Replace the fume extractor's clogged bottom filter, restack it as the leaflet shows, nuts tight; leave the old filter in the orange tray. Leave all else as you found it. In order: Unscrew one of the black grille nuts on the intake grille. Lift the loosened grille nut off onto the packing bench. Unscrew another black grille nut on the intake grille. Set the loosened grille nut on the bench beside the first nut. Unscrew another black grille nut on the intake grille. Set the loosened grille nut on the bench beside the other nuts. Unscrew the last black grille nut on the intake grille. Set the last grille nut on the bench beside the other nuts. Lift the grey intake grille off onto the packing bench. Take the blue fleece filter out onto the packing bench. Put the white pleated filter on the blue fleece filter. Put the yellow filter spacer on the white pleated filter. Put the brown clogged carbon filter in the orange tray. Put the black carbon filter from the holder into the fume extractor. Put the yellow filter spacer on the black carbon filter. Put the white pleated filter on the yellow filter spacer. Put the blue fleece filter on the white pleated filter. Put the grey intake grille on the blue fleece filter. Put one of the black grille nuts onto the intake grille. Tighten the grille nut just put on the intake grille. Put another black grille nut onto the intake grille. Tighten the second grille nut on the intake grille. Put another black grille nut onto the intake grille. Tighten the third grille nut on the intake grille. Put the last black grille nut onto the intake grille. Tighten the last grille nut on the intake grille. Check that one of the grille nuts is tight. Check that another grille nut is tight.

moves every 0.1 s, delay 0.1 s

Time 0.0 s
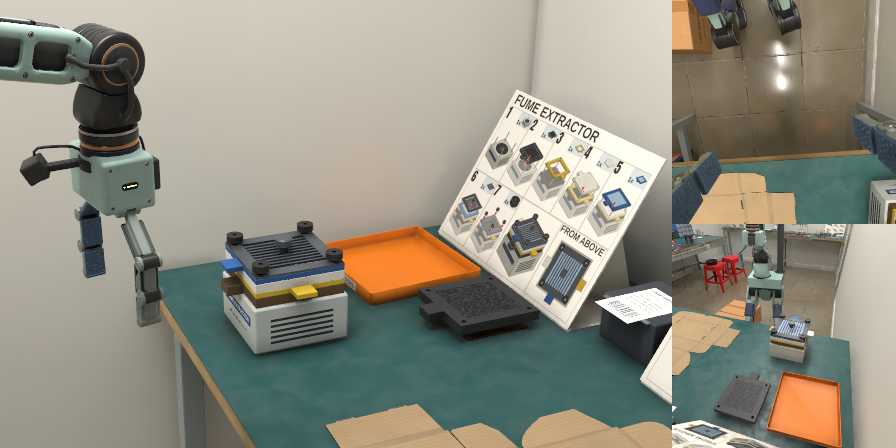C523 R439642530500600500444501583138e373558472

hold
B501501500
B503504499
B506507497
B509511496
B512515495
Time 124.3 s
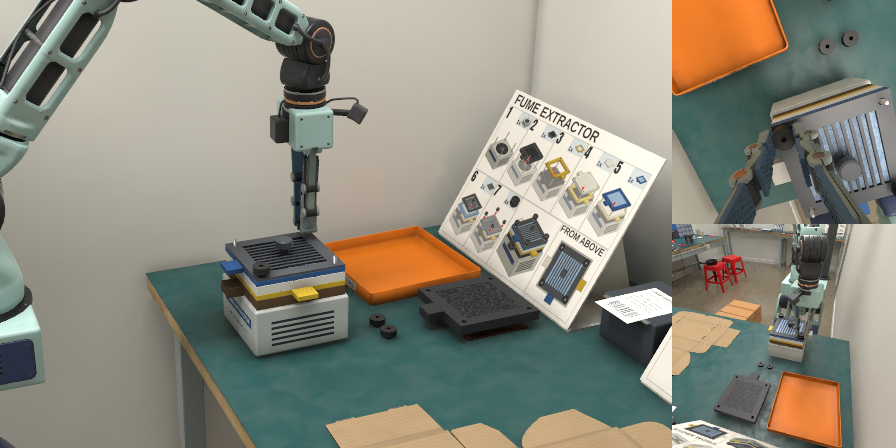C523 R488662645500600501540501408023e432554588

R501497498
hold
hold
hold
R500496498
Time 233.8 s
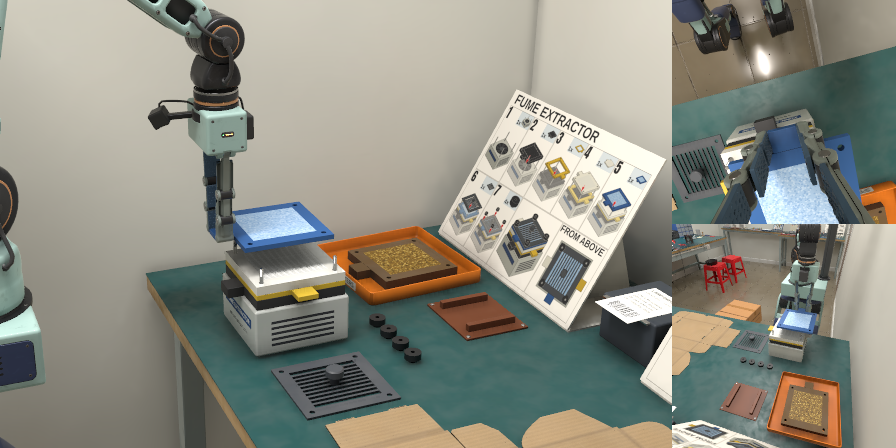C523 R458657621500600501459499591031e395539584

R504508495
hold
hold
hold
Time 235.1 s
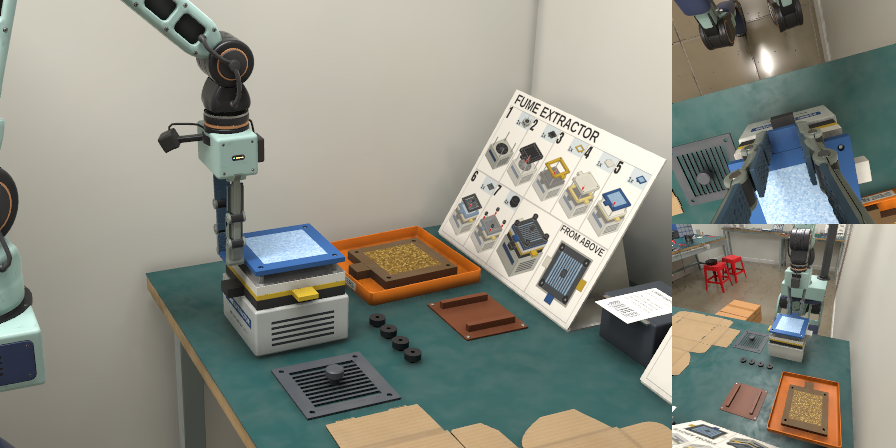C523 R461664617500600500459500591031e398540587

R500505500
R500505500
R500505500
R500506500
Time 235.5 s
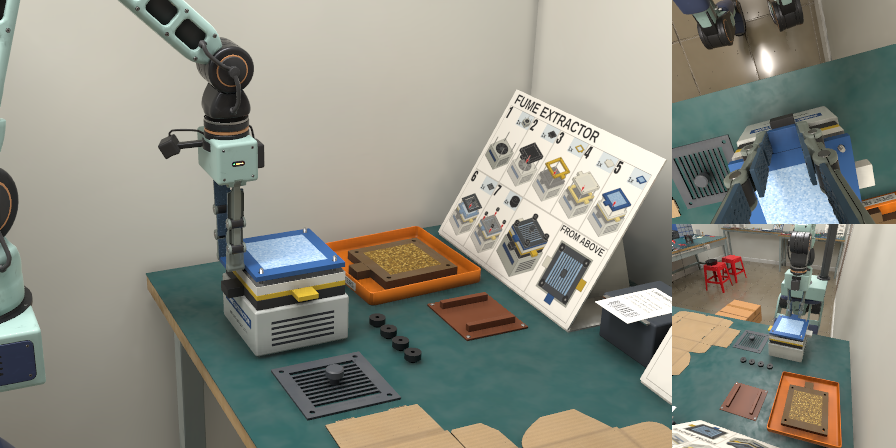C523 R461666617500600500459500591031e399540588

R500506500
hold
hold
R500501500
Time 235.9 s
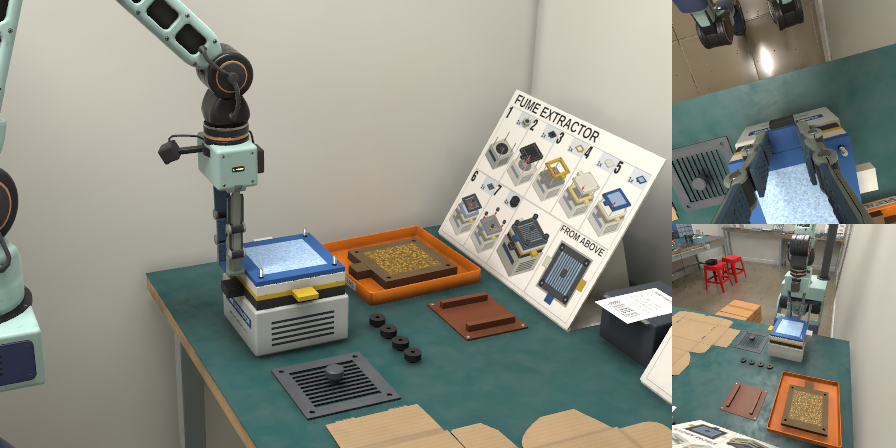C523 R461668617500600500459500591031e400541589

hold
R500501500500499500521
hold
hold
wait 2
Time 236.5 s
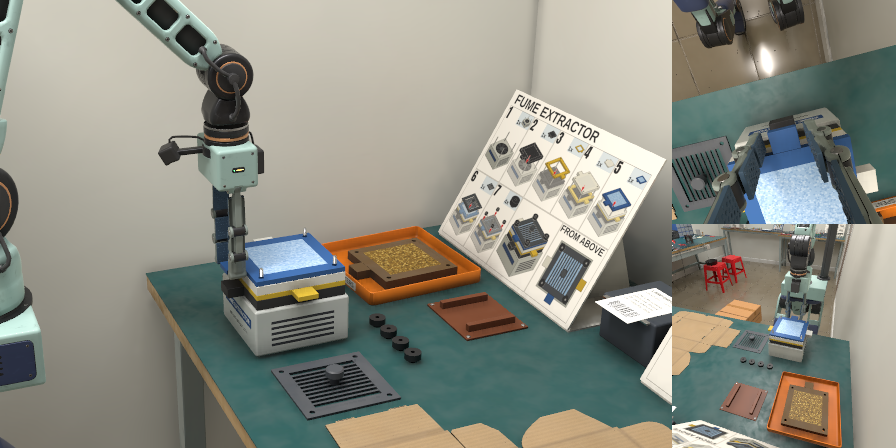C523 R461668617500600500458500591052e400541589

R500494500
R501487500500500500494
R504478496
R510472491
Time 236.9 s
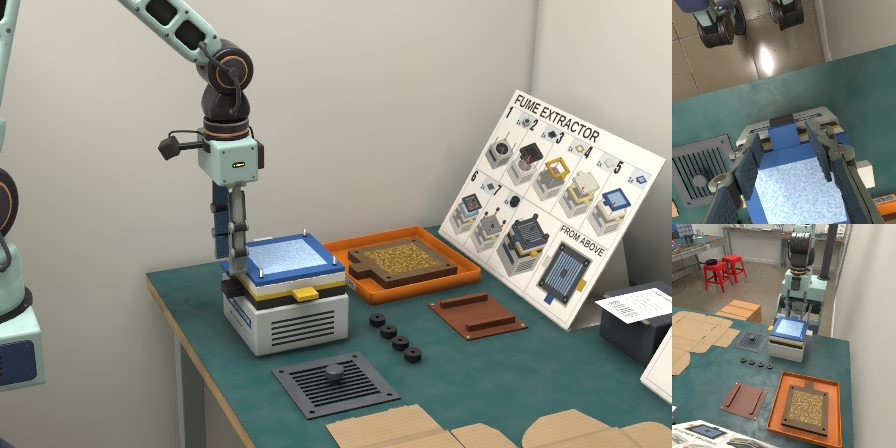C523 R461665617500600500459500591051e399540588

R521476482
R533486472
R540497466500501501500e519506513
R541504465
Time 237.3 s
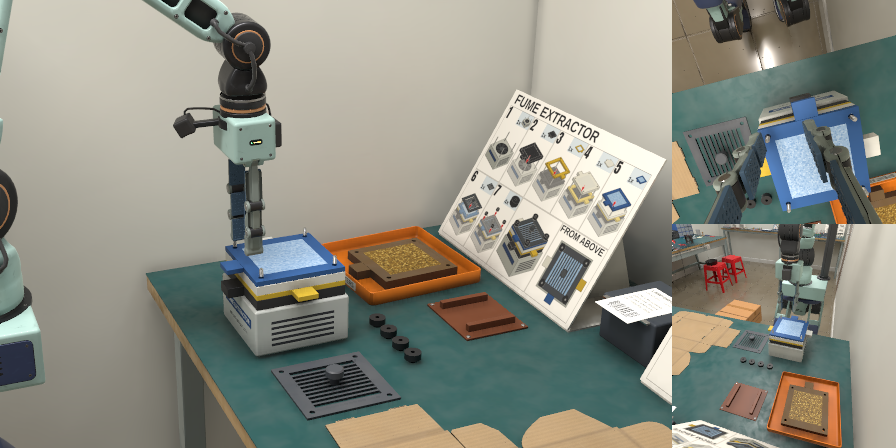C523 R470655609500600500459500591046e399540584

R542507464
R541509464499500499500
R538518467
R534529472
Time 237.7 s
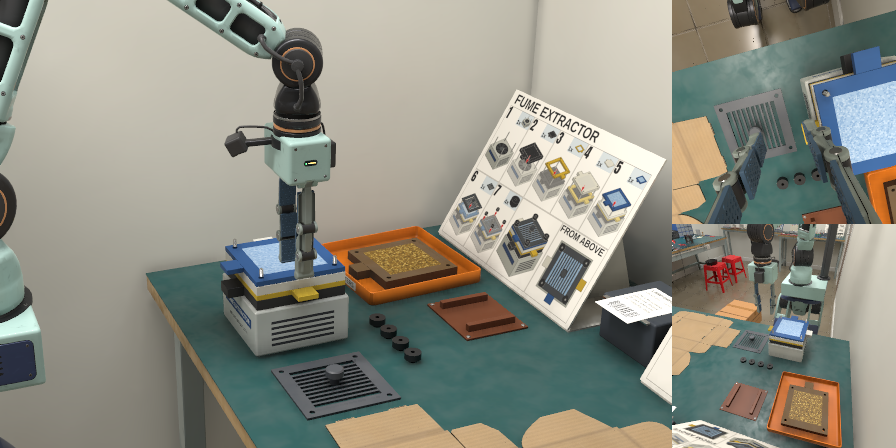C523 R488658593499600500459499591046e413545590

R525541480
R515549489
R506547496500501498500
R501541499
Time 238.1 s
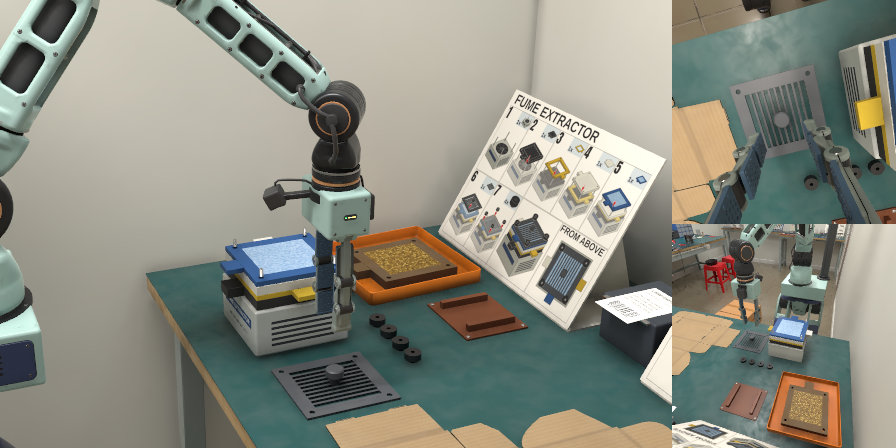C523 R499675584498600500459499591046e429554593

R499529501
R499516501
R499506501
hold
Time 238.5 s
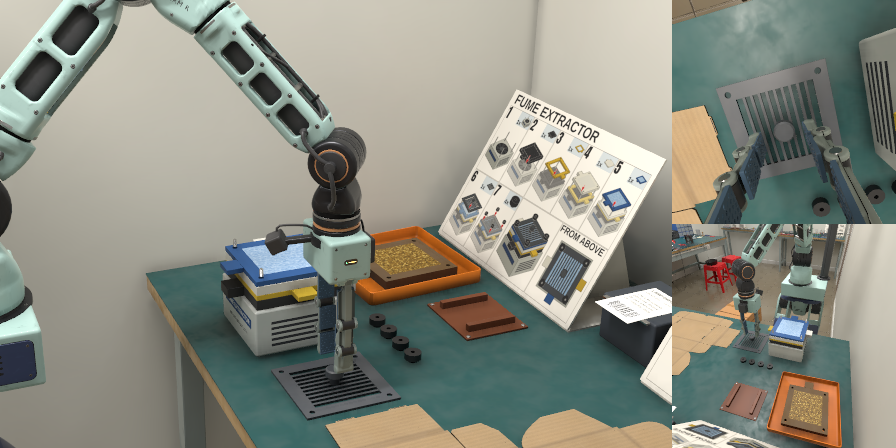C523 R500688583500600500460499592046e435559594

hold
R500507500
R500514500
R500514500
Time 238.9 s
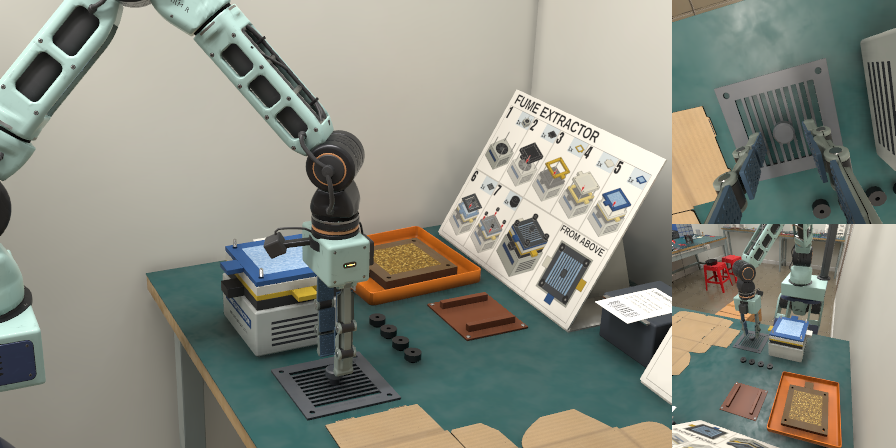C523 R500689583500600501460500592046e436559594

R500509500
R500504500
hold
hold
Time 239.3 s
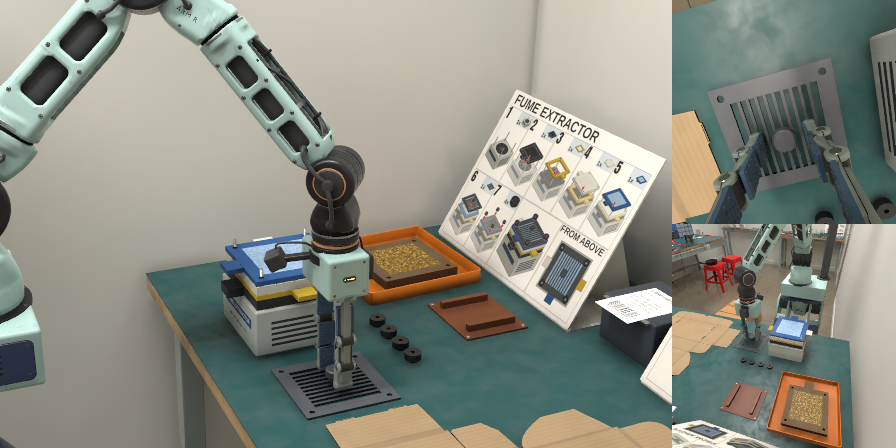C523 R500694583500600500460500592046e438561595

R500500500500500500466
hold
hold
hold
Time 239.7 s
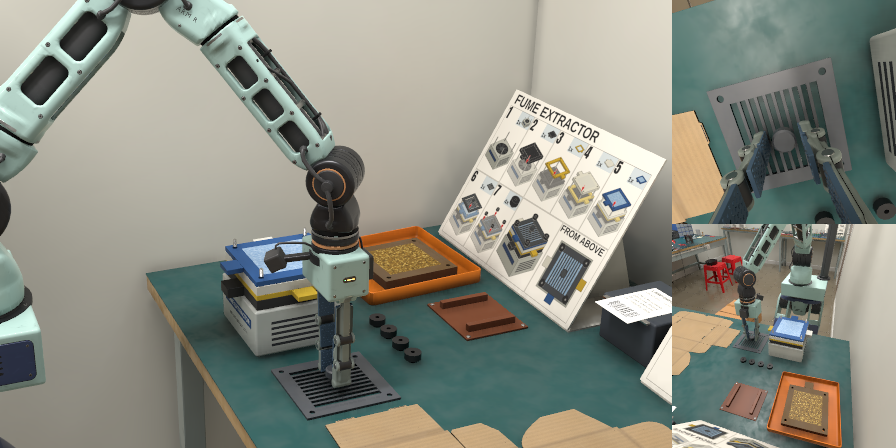C523 R500694583500600501460500592030e438561595

hold
hold
hold
hold
